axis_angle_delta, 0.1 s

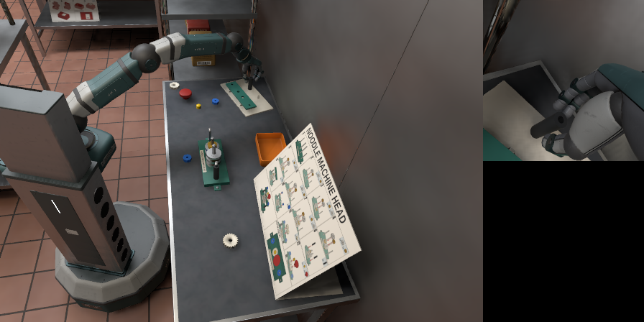R 578 -571 64, 0 0 -100, 66 -75 0, 33, tips 15 23 124, 24 71 126, 7 71 125. Base. Camera -693 -677 883, 68 6 -73, 16 -98 7

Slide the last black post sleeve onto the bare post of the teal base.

position: 0.0 0.0 -1.2; rotation: 0.48 -0.72 0.50 0.2; gripper: 3.3; thumb: 0.0 0.0 0.0; index: 0.0 0.0 0.0; middle: 0.0 0.0 0.0
base: 0.0 0.0 0.0
